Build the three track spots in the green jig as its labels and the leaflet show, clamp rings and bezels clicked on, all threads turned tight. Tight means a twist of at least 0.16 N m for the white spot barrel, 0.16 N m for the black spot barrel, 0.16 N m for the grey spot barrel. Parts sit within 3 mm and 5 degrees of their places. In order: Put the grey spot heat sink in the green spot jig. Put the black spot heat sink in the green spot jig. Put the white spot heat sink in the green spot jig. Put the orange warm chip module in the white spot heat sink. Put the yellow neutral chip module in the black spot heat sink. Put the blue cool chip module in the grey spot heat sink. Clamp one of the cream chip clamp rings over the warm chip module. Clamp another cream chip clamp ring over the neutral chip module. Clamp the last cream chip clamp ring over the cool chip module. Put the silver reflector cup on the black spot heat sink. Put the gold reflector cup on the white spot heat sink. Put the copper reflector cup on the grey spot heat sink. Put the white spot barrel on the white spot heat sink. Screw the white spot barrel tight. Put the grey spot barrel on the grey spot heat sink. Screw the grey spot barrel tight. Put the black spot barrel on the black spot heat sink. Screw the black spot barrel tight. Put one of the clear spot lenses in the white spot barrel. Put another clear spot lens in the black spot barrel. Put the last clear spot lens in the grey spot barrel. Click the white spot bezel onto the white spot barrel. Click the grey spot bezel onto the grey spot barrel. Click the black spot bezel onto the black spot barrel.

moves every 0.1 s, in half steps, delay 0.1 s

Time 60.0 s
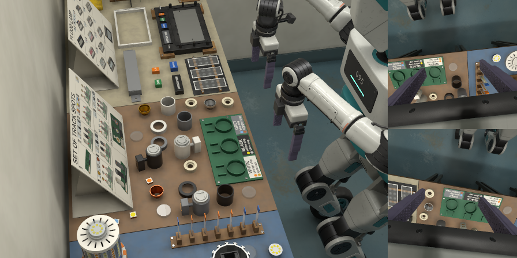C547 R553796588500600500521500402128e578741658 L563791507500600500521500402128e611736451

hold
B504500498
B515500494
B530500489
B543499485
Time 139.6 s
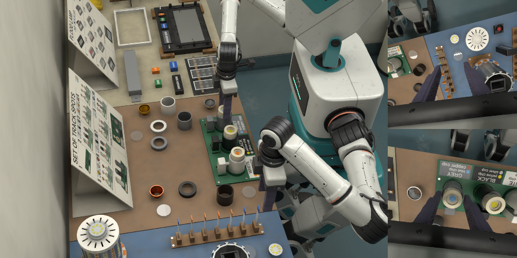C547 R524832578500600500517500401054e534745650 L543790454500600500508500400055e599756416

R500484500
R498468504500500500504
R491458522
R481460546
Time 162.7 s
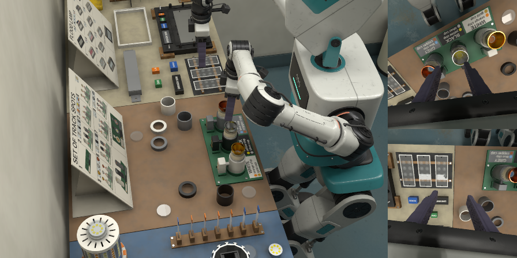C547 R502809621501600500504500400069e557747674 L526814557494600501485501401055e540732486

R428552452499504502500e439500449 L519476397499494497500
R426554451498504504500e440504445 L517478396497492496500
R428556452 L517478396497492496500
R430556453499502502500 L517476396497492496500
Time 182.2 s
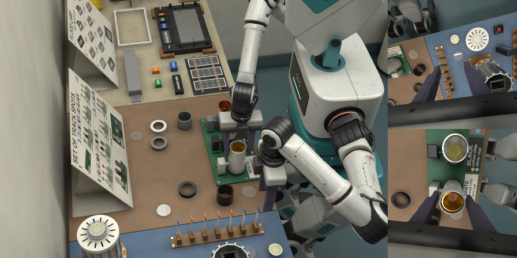C547 R532830529500600499599500510064e549716586 L544790454500600500508500400055e599756416

R502502501502440501500
R502502501502414501500
R500502500500396500500
R498500499500388500500
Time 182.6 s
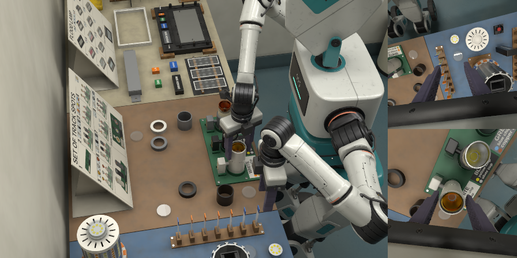C547 R532831529500600500583500556064e545719589 L544790454500600500508500400055e599756416

R500500500500386500500
R500500500500386500500
R500500500500386500500
R500500500500386500500
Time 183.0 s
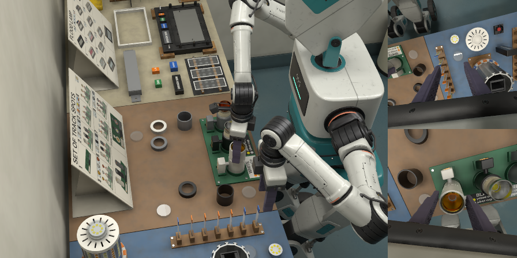C547 R532830529500600500511500599064e536726594 L544790454500600500508500400055e599756416

R500500500500386500500
R500500500500388500500
R500500500500388500500
R500500500500386500500
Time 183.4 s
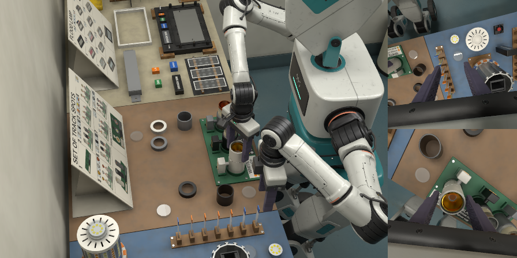C547 R532830529500600500432500574064e530734598 L544790454500600500508500400055e599756416

R500500500500386500500e485526508
R500500500500386500500
R500500500500386500500
R500500500500386500500
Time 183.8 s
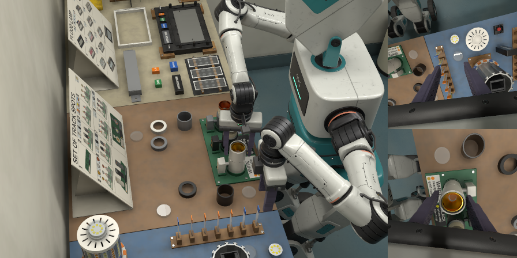C547 R532830529500600500401500486064e525742601 L544790454500600500508500400055e599756416

R500500500500386500500
R500500500500386500500e491522504
R500502500500386500500
R500502500500386500500
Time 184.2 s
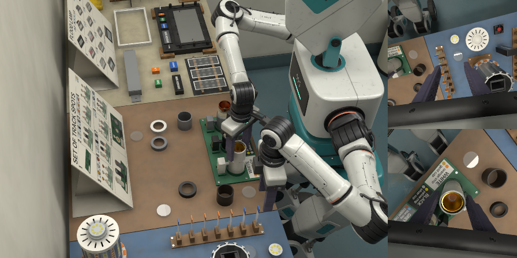C547 R532830529500600500437500422064e523747602 L544790454500600500508500400055e599756416

R500500500500386500500
R500500500500386500500
R500500500500386500500e496514498
R500500500502388501500
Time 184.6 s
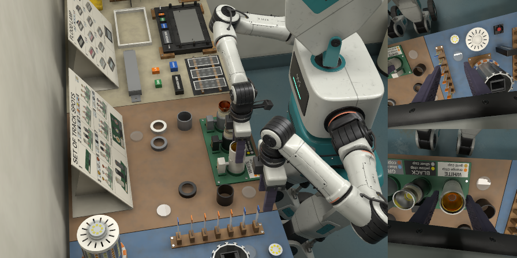C547 R532830529500600500518500402064e521752603 L544790454500600500508500400055e599756416

R500500500499398502485
R501500498500438500500
hold
R502500501500498500500
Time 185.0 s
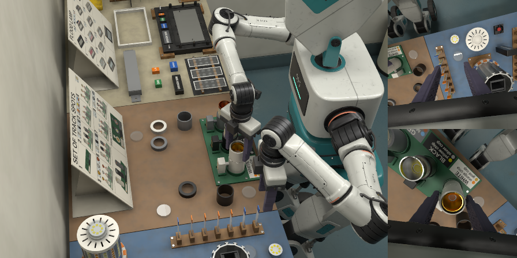C547 R532830529500600500570500428064e521755603 L544790454500600500508500400055e599756416

hold
R500500500
R500500500500506500500
R500500500500530500493
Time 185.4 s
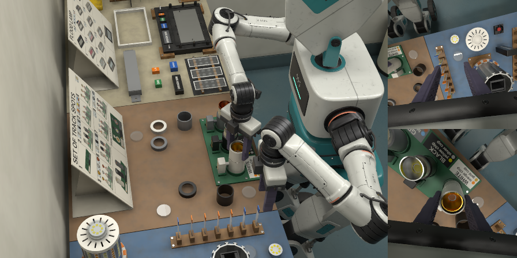C547 R532830529500600500568500427054e521755603 L544790454500600500508500400055e599756416

R500502500500558500504
R500502500500586500500
R500502500500606500500e506478496
R500502500500614500500
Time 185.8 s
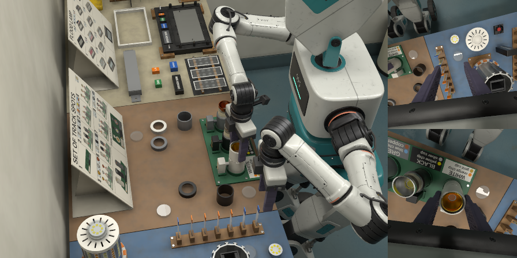C547 R532830529500600500526500403054e521753603 L544790454500600500508500400055e599756416

R500502500500616500500
R500502500500616500500
R500502500500614500500e509474496
R500502500500614500500
